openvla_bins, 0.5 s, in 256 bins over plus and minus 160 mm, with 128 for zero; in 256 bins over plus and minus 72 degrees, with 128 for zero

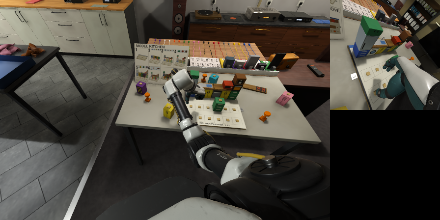R 164 -61 791, 0 64 77, 87 -38 31, 64, tips 15 8 124, 24 86 126, 7 86 125, -10 40 66, -21 39 60. Base. Head -24 50. Camera 695, 0 -64 -77

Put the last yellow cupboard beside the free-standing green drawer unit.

45 140 124 128 103 98 169 128 128 128 128 128 128 128 128 128 128 128 128 128 128 128 128 128 128 128 128
